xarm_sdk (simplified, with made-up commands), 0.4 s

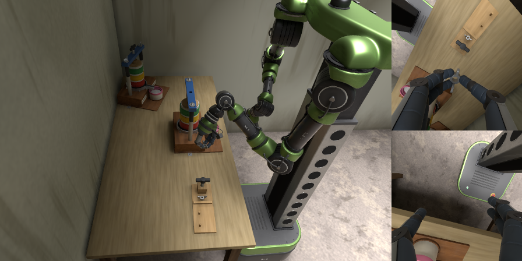R 120 -251 74, 0 0 -100, -38 93 0, 115, tips 0 -67 145, 12 65 147, -12 65 147. L 444 60 287, 3 -2 -100, 86 51 1, 10, tips 0 13 145, 12 -14 147, -12 -14 147. Base. Camera 612 874 1135, -11 -73 -68, -99 10 6
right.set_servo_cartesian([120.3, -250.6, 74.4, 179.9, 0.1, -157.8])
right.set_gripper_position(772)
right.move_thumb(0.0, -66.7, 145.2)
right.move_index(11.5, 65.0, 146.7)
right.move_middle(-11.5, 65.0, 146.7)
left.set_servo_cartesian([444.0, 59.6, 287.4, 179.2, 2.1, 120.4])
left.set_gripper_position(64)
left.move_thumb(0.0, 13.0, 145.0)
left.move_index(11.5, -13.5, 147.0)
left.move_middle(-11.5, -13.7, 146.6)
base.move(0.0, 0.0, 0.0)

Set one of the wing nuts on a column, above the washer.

right.set_servo_cartesian([120.4, -250.8, 74.3, 179.9, 0.1, -157.8])
right.set_gripper_position(777)
right.move_thumb(0.0, -66.6, 145.3)
right.move_index(11.5, 65.3, 146.7)
right.move_middle(-11.5, 65.3, 146.6)
left.set_servo_cartesian([452.4, -44.5, 343.9, 179.0, 1.2, 105.3])
left.set_gripper_position(0)
left.move_thumb(0.0, 3.2, 141.7)
left.move_index(11.5, -4.8, 144.0)
left.move_middle(-11.5, -6.4, 143.5)
base.move(-0.1, 0.2, 0.0)
